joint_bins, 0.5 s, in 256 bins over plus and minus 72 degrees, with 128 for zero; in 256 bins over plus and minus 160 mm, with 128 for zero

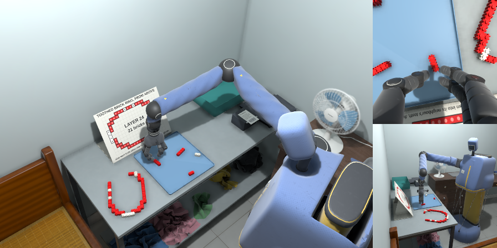R joints 104 19 -113 92 -71 13 102, 814 -35 835, 0 0 -100, 50 86 0, 22, tips 0 -23 177, 15 21 178, -15 22 178. Torso joints 595. Base. Camera -61 921 2320, 41 -59 -69, -80 -60 3

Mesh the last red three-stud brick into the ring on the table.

126 127 126 127 130 127 128 38 128 128 128 128 128 128 128 128 128 128 128 128 128
